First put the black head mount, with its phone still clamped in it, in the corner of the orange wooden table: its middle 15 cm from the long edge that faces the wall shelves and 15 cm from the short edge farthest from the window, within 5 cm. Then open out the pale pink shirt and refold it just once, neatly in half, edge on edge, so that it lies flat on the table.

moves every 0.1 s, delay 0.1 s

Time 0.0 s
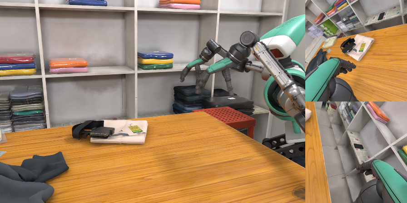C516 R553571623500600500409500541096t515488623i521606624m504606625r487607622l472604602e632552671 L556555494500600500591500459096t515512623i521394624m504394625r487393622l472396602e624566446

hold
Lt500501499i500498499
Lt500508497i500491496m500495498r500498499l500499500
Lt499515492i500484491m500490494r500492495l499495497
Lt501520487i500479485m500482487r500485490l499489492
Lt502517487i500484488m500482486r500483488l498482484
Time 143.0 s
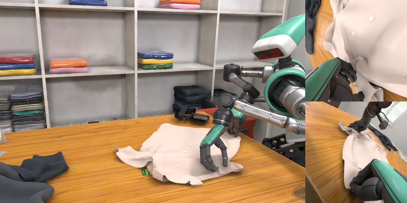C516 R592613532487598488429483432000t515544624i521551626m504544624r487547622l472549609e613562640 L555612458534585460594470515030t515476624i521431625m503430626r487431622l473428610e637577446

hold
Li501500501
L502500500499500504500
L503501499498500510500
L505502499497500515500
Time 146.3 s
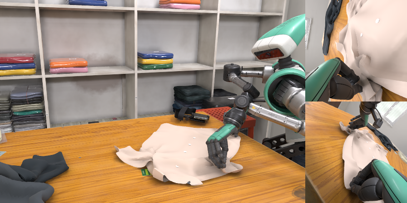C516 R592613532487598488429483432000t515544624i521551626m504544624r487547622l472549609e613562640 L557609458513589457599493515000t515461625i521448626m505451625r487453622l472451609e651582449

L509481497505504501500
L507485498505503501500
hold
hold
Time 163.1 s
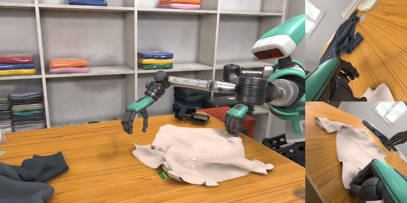C516 R592613532487598488429482432000t515544624i521551626m504544624r487547622l472549609e613562641 L480595495499599484591507541045t515485625i521425625m504426625r487426622l472424610e580548474

Lt501481497i500513498m500505499
Lt500499500i500501500m500502500
Lt500498500i501500500
L501500501t499504501i500494501
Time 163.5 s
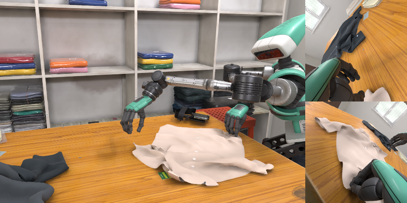C516 R592613532487598488429482432000t515544624i521551626m504544624r487547622l472549609e613562641 L480595496499599484590508544034t516478624i521430625m504428625r487428622l473425609e579548476

L502509504497502497500
L503520508493504494500
L504527510491505492500
L504528510491505492500
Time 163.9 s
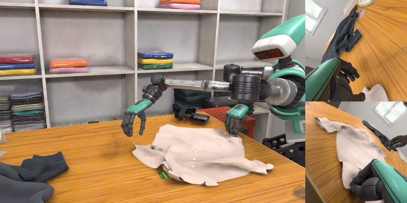C516 R592613532487598488429482432000t515544624i521551626m504544624r487547622l472549609e613562641 L481601498505597476592505539036t515478625i521428625m504428625r487428622l473425609e577548479

L504523507494504495500
L503518505497502497500
L503515502
L503514502
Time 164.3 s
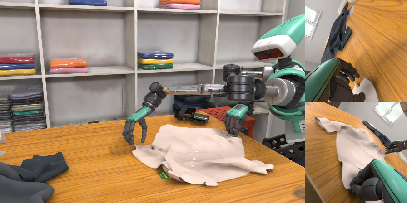C516 R592613532487598488429482432000t515544624i521551626m504544624r487547622l472549609e613562641 L483610500509595470593502536036t515478625i521428625m504428625r487428622l473425609e575550481

L502514501
L502514501e499501501
L502510500e500498501
hold
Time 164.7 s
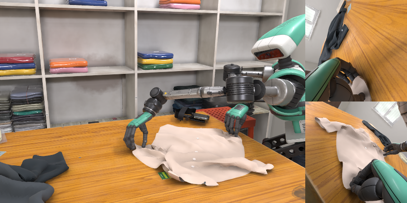C516 R592613532487598488429482432000t515544624i521551626m504544624r487547622l472549609e613562641 L483614500509595470593503536035t514478624i520427625m504428625r487428622l473425609e575550482

Li501501500
L500504499499500500500
Lt502502500
Li501502500
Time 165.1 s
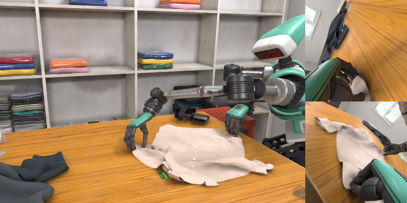C516 R592613532487598488429482432000t515544624i521551626m504544624r487547622l472549609e613562641 L483614500508595469593503536035t514478624i521427625m504428625r487428622l473425609e575550482

Lt502502500
Lt502497500i500504500m500504500r500504500l500503500
Lt501496500i500505500m500505500r500505500l500504500
Li500505500m500505500r500505500l500504500
Lt501497501i500506500m500505500r500505500l500504500
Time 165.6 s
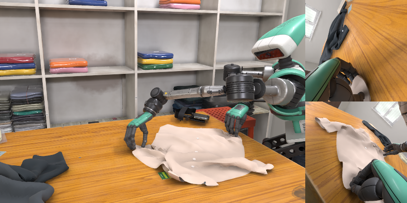C516 R592613532487598488429482432000t515544624i521551626m504544624r487547622l472549609e613562641 L483614500508595469593504536030t514475624i521428626m504432625r487432622l473429609e575550482

Lt501497500i500507499m500505500r500505500l500505500
Lt501496500i500508499m500505500r500505500l500505500
Lt501495500i500507500m500505500r500505500l500505500
Lm500505500r500505500l500505500
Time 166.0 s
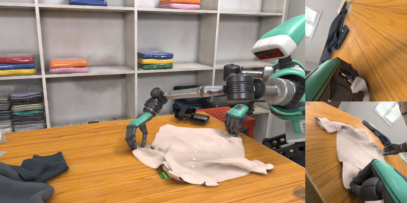C516 R592613532487598488429482432000t515544624i521551626m504544624r487547622l472549609e613562641 L483614500508595469593504536022t514472624i520433626m504438625r487438622l473434609e575550482

Lt501495500i501507500m500505500r500505500l500505500
Lt501495500i501509499m500505500r500506500l500505500
Lt501495500i501510499m500505500r500506500l500506500
Lt500495500i500510499m500505500r500506500l500506500
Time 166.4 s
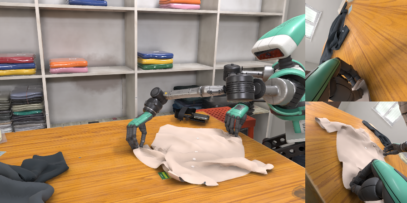C516 R592613532487598488429482432000t515544624i521551626m504544624r487547622l472549609e613562641 L483614500508595469593504536013t515468625i521437627m504444626r487444622l473440609e575550482

L502505499t500495500i500510499m500506500r500506500l500506500
Lt500494500i500511499m500506500r500506500l500506500
Lt500494500i500511498m500506500l500506500
Lt500493499i500512497m500505499
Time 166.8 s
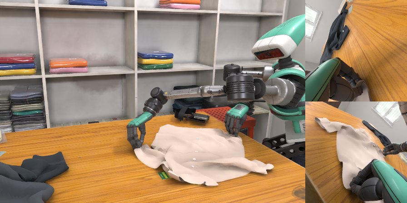C516 R592613532487598488429482432000t515544624i521551626m504544624r487547622l472549609e613562641 L483614500507595469593504536003t514464625i521442627m504449627r487452622l473448610e575550482

Lt501491499
Lt502483495i499512496m500507497
Lt504467485i497520492m501512494
Lt507454473i496528486m502516491
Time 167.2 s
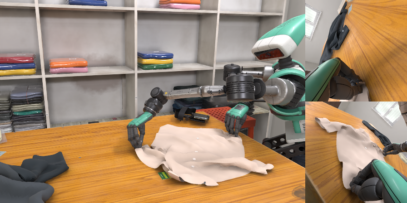C516 R592613532487598488429482432000t515544624i521551626m504544624r487547622l472549609e613562641 L483614500508595469593504536000t514462626i522447626m503449627r487453622l473451610e575550482

Lt507453471i496528485m502517490
hold
L501502499t508454472
L500492499i496529485
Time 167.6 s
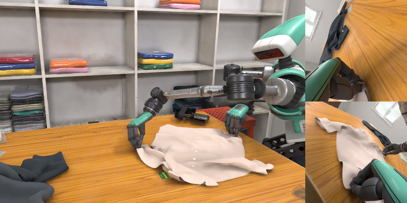C516 R592613532487598488429482432000t515544624i521551626m504544624r487547622l472549609e613562641 L483614501508595469593504535000t514460625i522447626m504449627r487453622l473451610e575550482

L498482499
L497472501501501501500t506459477i496527487m501516491
L496468502501501502500t505466483i497522490m501514492
L495465503500502504500t504474489i497518493m501512494
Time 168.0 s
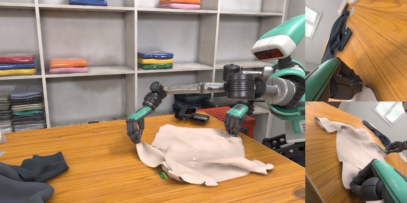C516 R592613532487598488429482432000t515544624i521551626m504544624r487547622l472549609e613562641 L482605501507595470594504535000t514460625i522448626m502449627r487453622l473451610e576547481

L493462505500503506500t503476491i498516494m502510495
L492461506500503506500t503476490
L492460505500503506500
L492460505500503506500
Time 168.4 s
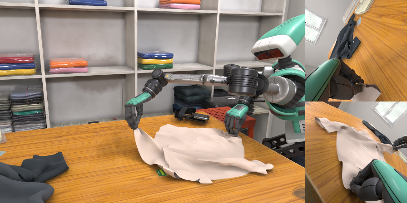C516 R592613532487598488429482432000t515544624i521551626m504544624r487547622l472549609e613562641 L479589503498595470594511531000t515460625i526450626m502450627r487453622l473451610e577542481

L492461505500503507500t503475490
L492465504500503506500e502494501
L494472504500503505500e500497501
L497484502
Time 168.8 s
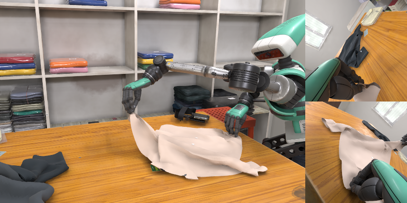C516 R592613532487598488429482432000t515544624i521551626m504544624r487547622l472549609e613562641 L475575504489595471594519527000t515461625i526450626m502450627r487453622l473451610e578540482

Lm503509495
L500499500
hold
hold
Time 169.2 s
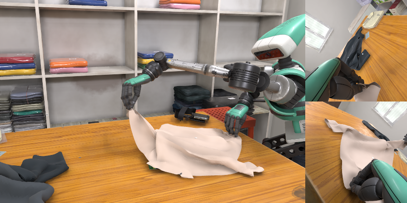C516 R592613532487598488429482432000t515544624i521551626m504544624r487547622l472549609e613562641 L475574505488595471594520526000t515460625i526450626m504449627r487453622l473451610e578539482

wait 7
L499502501
L494511505500498499500
L487522510500496499500
L483530514500495498500
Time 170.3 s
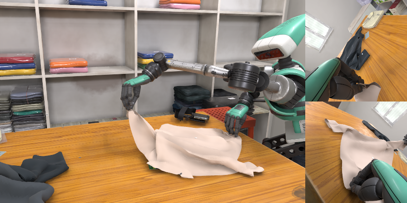C516 R592613532487598488429482432000t515544624i521551626m504544624r487547622l472549609e613562641 L474575505489595471594520527000t515460625i526450626m504449627r487453622l473451610e577540483

L483532514500494498500
L484532513499494499500t503473488i493514494m501511494
L486532512500495499500t502475490i493513495m501510495
L488532510500496499500
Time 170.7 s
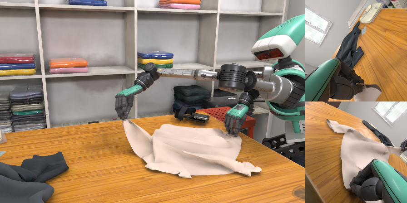C516 R592613532487598488429482432000t515544624i521551626m504544624r487547622l472549609e613562641 L467588511494595470592517535000t514460625i525450626m504449627r487453622l473451610e570543496

L490531509501496498500i499515494
L492532508501496498500
L494531507501496499500
L496527504500497500500
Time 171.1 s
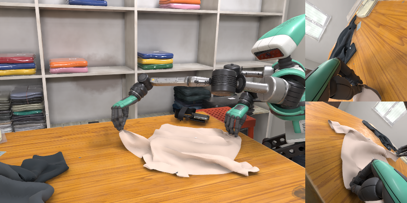C516 R592613532487598488429482432000t515544624i521551626m504544624r487547622l472549609e613562641 L463603515499596471590513541000t513461625i524450626m504448628r487453622l473451610e565552509

L499521502
L500518500
L501516499
L501511499
